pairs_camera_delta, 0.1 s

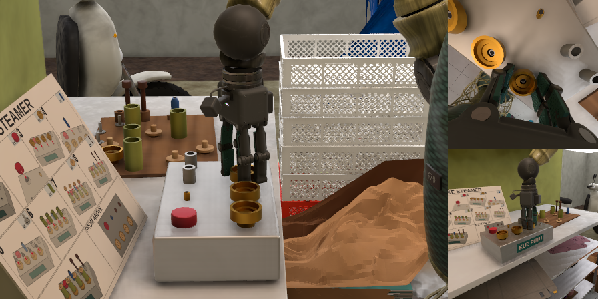R 32 32 1252, 2 94 35, -46 -30 84, 46. Camera 581, -2 -94 -35

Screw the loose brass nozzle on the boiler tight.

position x=+1 y=+5 z=+2 rotation rx=+1.0 ry=+27.3 rz=+10.2 grip=-9
